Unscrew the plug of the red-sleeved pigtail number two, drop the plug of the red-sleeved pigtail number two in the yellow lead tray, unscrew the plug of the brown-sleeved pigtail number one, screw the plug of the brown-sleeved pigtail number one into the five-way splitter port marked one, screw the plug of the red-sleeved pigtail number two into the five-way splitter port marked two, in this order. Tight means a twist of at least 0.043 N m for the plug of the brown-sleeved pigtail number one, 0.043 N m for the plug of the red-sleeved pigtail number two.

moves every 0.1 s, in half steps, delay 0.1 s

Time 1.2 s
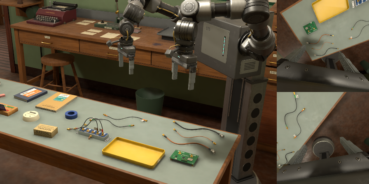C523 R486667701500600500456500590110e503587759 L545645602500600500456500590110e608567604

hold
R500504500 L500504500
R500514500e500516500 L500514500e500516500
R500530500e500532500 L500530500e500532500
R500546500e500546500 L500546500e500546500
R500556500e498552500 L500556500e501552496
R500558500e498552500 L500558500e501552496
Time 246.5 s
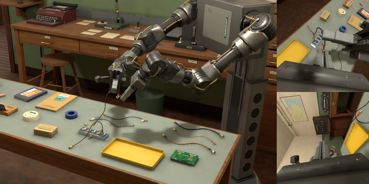C523 R475660619497500400486599501002e511640741 L484671622437578502502500600007e572666663

hold
hold
hold
hold
hold
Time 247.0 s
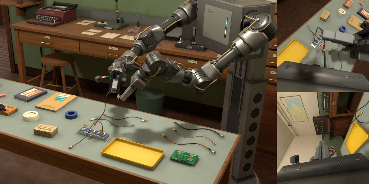C523 R475660619497500400486599501002e511640741 L484671622437578502502500600007e572666663

hold
hold
hold
hold
hold
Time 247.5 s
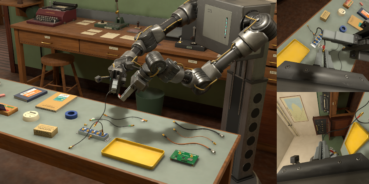C523 R475660619497500400486599501002e511640741 L484671622437578502502500600007e572666663

hold
hold
hold
hold
hold
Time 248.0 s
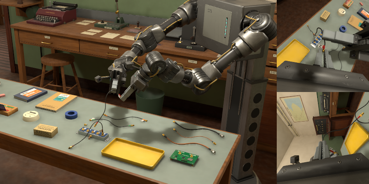C523 R475660619497500400486599501002e511640741 L484671622437578502502500600007e572666663

hold
R500500500500500500521
hold
hold
hold
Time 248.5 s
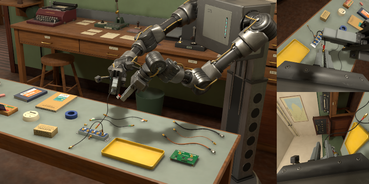C523 R475660619497500400486599501023e512640741 L484672622437578502502500600007e573666663

R500500508500502500506
R501500525
R502500551e465508568
R504500580e456508601
R503500584
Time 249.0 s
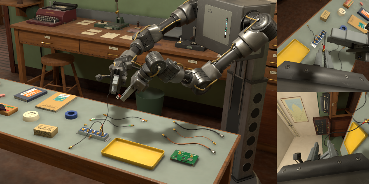C523 R476660627496500400486599501029e506641753 L484672622437578502503500600007e572666663

R503500556
hold
hold
hold
R500498500
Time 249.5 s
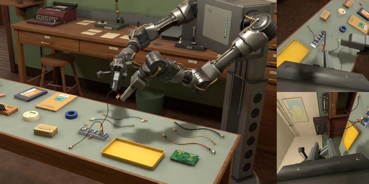C523 R476660634497500400486599501029e503642761 L484672622437578502502500600007e573666663

hold
hold
hold
hold
hold
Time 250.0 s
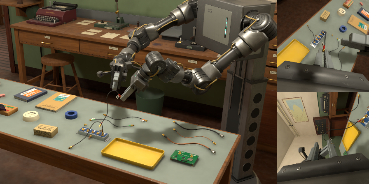C523 R476660634497500400486599501029e503642761 L484671622437578502502500600007e572666663

hold
hold
hold
hold
hold
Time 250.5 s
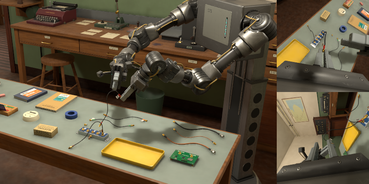C523 R476659634497500400486599501029e503642761 L484671622437578502502500600007e572666663

hold
hold
hold
hold
hold
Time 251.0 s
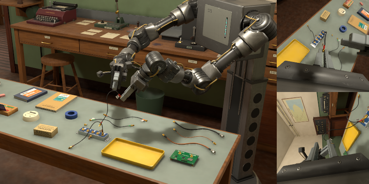C523 R476659634497500400486599501029e503642761 L484671622437578502502500600007e572666663

R500496508499494514503
R499492516500488529504
R497488524501484535500
R499488524500484537500
R499488524498484536500
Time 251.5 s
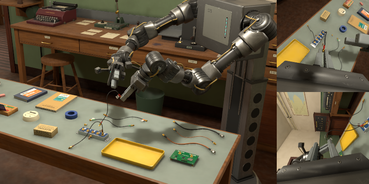C523 R476658638505501400466594499033e501638763 L484671622437578502502500600007e572666663

R500490520499484535500
R499494512499490522500
hold
hold
hold
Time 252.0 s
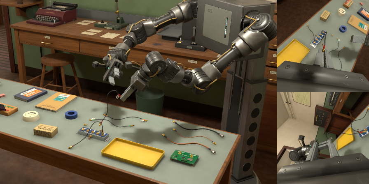C523 R475656641512501401452587495033e499635764 L484671622437578502502500600007e572666663

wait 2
Le495494495
hold
R500498502502498502503 L500500500500502500500e489488494
R500496508501494513500 L499502504502512500500e485484505
R499492516499490522500 L498500510502524502500
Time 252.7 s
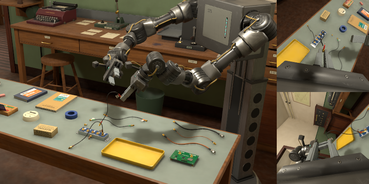C523 R475656641514502401449586495036e499635764 L484672622437578503505500600007e571664662

R499492514500490520500 L498500510502522502500
L499500506
Le496494489
Le495492485
R501498504500496510500 L500500502500508500500
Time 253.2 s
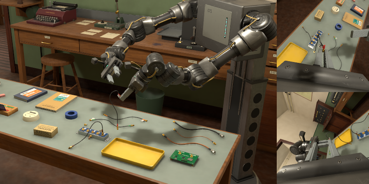C523 R475655643518504402442581493036e498632764 L484672623437577510515499599007e568661664

R500500500500500500503 L500500500500500500500e500500500
hold
hold
hold
hold
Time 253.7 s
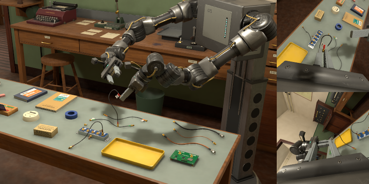C523 R475655643518504402442581493039e498632764 L484672623437577510515499599007e568660664

hold
hold
hold
hold
hold
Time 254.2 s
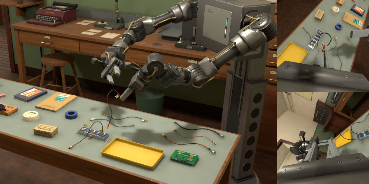C523 R475655643518504402442581493039e498632764 L484672623437577510515499599007e568660664

hold
hold
hold
hold
hold
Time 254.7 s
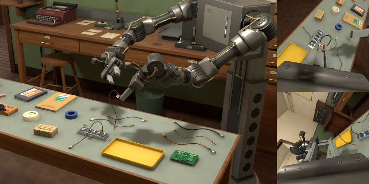C523 R475655643518504402442581493039e498632764 L484672623437577510515499599007e568660664

hold
hold
hold
hold
hold
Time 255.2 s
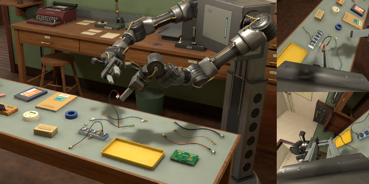C523 R475655643518504402442581493039e498632764 L484672623437577510515499599007e568660664

hold
hold
hold
hold
hold
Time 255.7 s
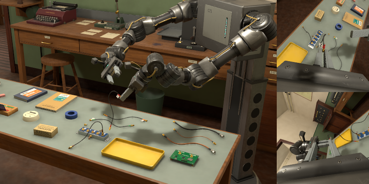C523 R475655643518504402442581493039e498632764 L484672623437577510515499599007e568660664

hold
hold
hold
hold
hold
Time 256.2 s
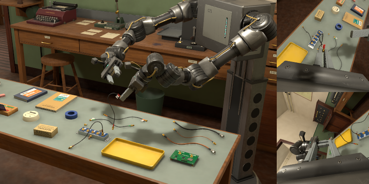C523 R475655643518504402442581493039e498632764 L484672623437577510515499599007e568660664

hold
hold
hold
hold
hold
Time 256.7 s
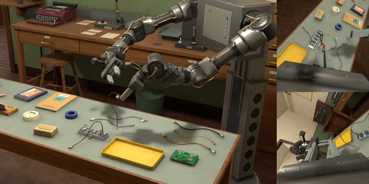C523 R475655643518504402442581493039e498632764 L484672623437577510515499599007e568660664

hold
hold
hold
hold
hold
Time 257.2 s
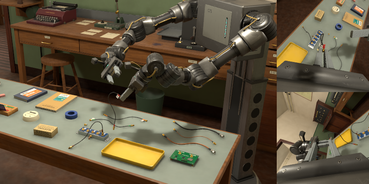C523 R475655643518504402442581493039e498632764 L484672623437577510515499599007e568660664

hold
hold
hold
hold
hold
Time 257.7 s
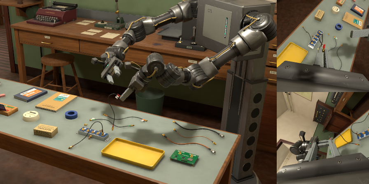C523 R475655643518504402442581493039e498632764 L484672623437577510515499599007e568660664

hold
hold
hold
hold
hold
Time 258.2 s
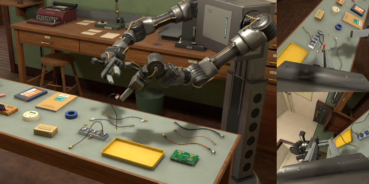C523 R475655643518504402442581493039e498632764 L484672623437577510515499599007e568660664

hold
hold
hold
hold
hold
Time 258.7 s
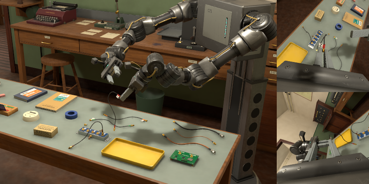C523 R475655643518504402442581493039e498632764 L484672623437577510515499599007e568660664

hold
hold
hold
hold
hold
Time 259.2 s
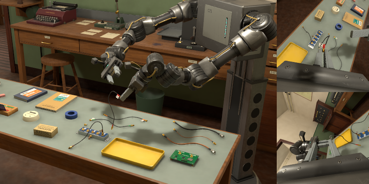C523 R475655643518504402442581493039e498632764 L484672623437577510515499599007e568660664

hold
hold
hold
hold
hold
